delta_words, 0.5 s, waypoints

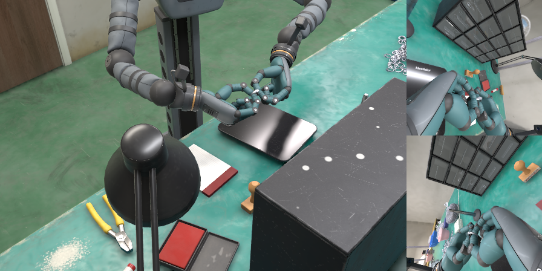R 104 644 871, 85 -5 53, 49 44 -75, 0, tips 17 38 106, 19 52 108, 6 44 74, -10 41 66, -21 39 60. L 101 644 868, -83 2 -56, -50 -46 73, 0, tips 17 -41 106, 19 -51 107, 7 -45 63, -10 -43 56, -22 -42 51. Camera 1581, -2 66 75, 100 3 0

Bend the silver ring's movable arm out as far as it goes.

R right 0t503518489i504484488m500500496r500500496l501501496 L right 0t503485490i504514490m500500500r500500500l501500500
